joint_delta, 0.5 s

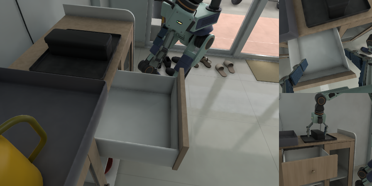R joints -66 40 -34 84 -2 59 84, 511 304 910, 27 -28 -92, -71 -71 1, 126. Torso joints 269. Camera 894 693 1258, -45 -54 -72, -80 60 4

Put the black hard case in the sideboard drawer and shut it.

R681440536516560502305500
